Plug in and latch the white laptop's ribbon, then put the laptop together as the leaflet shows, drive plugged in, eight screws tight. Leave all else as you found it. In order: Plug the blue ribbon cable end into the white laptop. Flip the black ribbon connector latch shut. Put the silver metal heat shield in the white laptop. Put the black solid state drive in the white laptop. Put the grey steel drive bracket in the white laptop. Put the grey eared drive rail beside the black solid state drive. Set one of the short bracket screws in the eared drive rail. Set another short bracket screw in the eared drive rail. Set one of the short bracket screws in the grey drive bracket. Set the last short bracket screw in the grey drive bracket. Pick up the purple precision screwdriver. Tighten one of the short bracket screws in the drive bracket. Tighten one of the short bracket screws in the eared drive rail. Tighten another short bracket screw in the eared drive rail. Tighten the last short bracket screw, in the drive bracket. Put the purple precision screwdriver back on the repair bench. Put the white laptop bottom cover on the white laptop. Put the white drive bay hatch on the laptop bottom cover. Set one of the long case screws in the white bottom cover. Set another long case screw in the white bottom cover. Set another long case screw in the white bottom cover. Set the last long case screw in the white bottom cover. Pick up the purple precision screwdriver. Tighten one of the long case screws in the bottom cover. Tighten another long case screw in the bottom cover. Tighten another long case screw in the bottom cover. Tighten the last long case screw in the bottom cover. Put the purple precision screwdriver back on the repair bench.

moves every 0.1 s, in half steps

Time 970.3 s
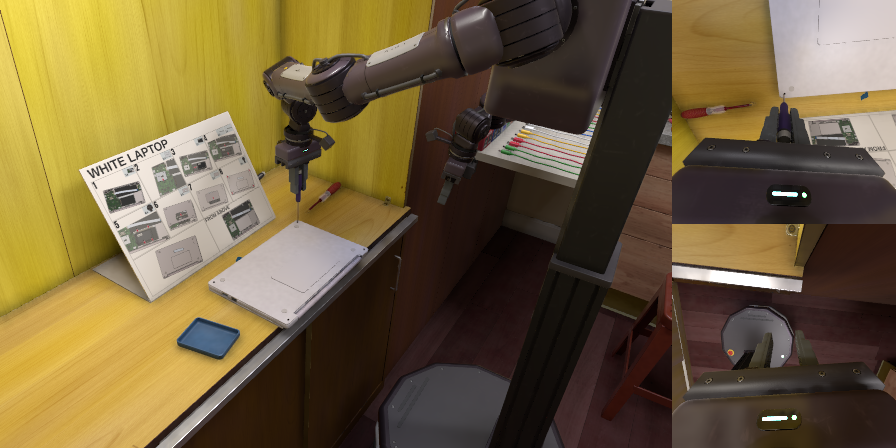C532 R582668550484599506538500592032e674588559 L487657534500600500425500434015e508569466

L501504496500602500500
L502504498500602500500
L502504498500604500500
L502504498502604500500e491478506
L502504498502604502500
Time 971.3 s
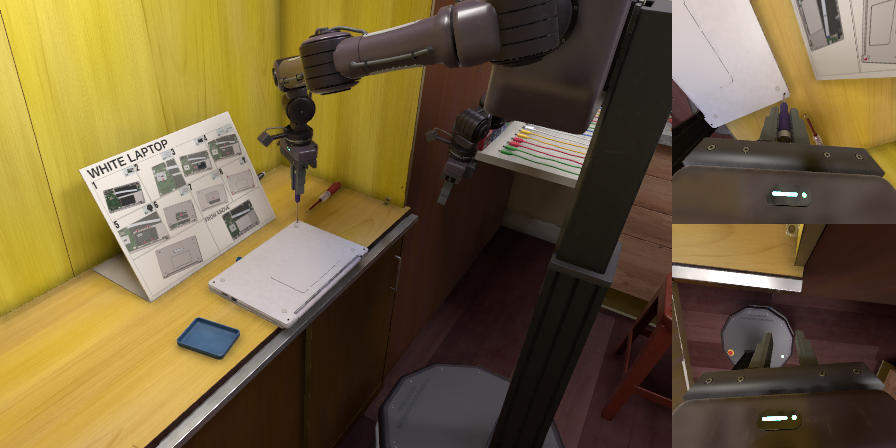C532 R582667550484599506538500592032e674588559 L486657534500600500462501592015e504559469

L502504498502604500500
L502504498502604500500
L502504500500606500500e501476514
L502504500500606500500
L502504498502604500500
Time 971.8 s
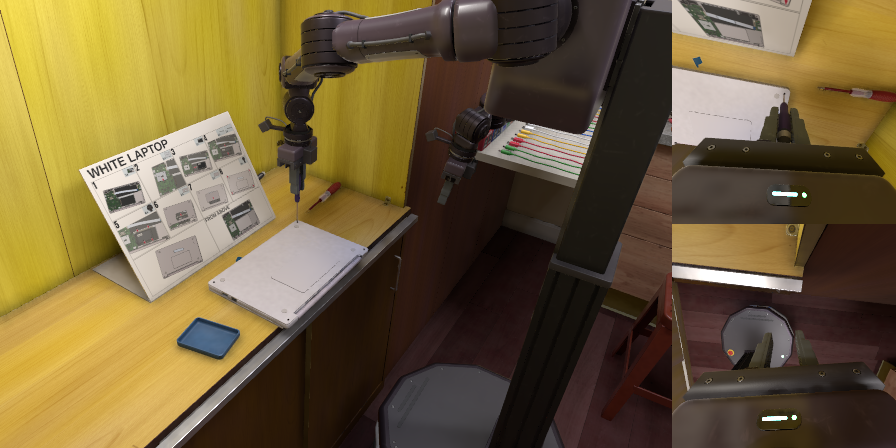C532 R582667550484599506538500592032e674588559 L486657534500600499554501584015e503553471

L502504498502602500500
L502504498502604500500
L502504500500606500500e506472517
L502504500500604500500
L502504498500604500500
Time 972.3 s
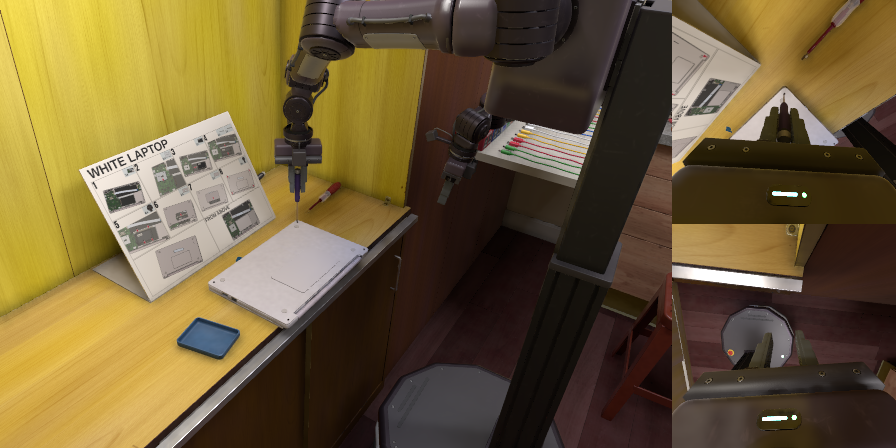C532 R582667550484599506538500592032e674588559 L486657534500600499600500504015e503546475

L502504498502604500500e502486510
L502504498502596500500
L502498498502562500500
L502494498500518500500
L499494496500464500500
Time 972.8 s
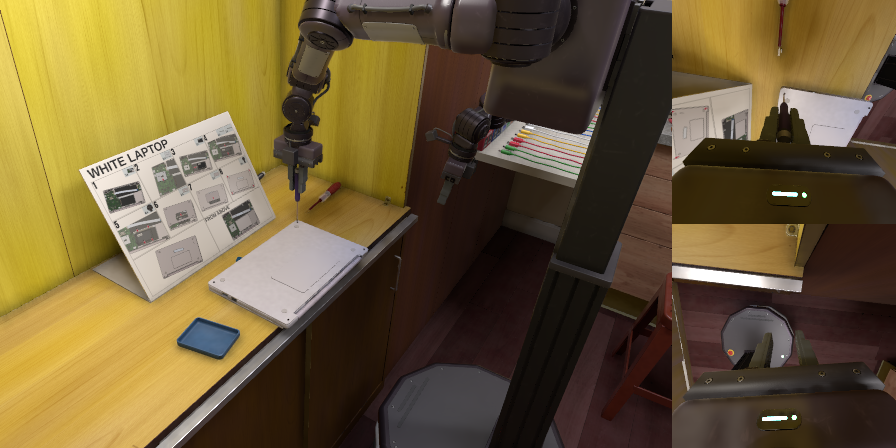C532 R582668550484599506538500592032e674588559 L486657535500600500590500456015e503542476

L501496496500420500500
L501498494500402500500
L501498496500400500500
L501500496500400500500
L502500498500398500500
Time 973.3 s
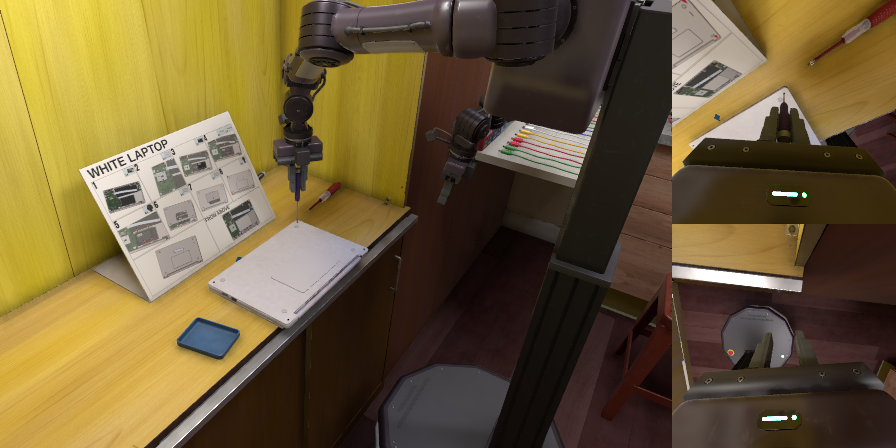C532 R582667550484599506538500592032e674588559 L486657534500600500589500545015e502548473

L502500498500398500500
L503498495500400500500
L501498496500400502500
L502498498500400502500e503518497
L502500498500400500500
